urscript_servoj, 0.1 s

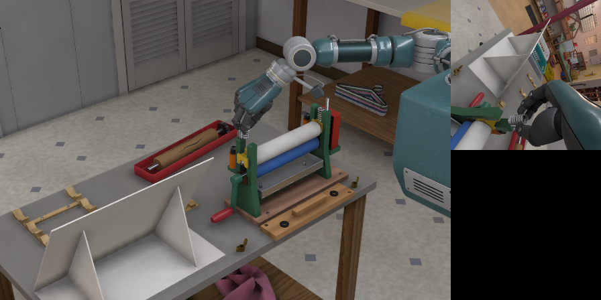R joints 76 37 -80 92 85 -49 -46, 613 -9 271, 41 -1 -91, 2 100 0, 12, tips 15 33 125, 24 60 126, 6 59 125, -10 41 59, -22 41 54. Torso joints 797. Base. Camera -491 1057 1116, 64 -57 -51, -67 -74 -1
servoj([1.3292, 0.6487, -1.4034, 1.6034, 1.4809, -0.8485, -0.8028])
rq_move(223)
set_thumb([0.015, 0.033, 0.125])
set_index([0.024, 0.060, 0.126])
set_middle([0.006, 0.059, 0.125])
set_ring([-0.010, 0.041, 0.059])
set_little([-0.022, 0.041, 0.054])
set_torso([0.797])
set_base([0.000, 0.000, 0.0000])

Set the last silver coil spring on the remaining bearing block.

servoj([1.3266, 0.6436, -1.4010, 1.5918, 1.4959, -0.8538, -0.8109])
rq_move(255)
set_thumb([0.017, 0.041, 0.122])
set_index([0.023, 0.056, 0.125])
set_middle([0.006, 0.057, 0.124])
set_little([-0.021, 0.041, 0.054])
set_base([0.000, 0.000, -0.0002])
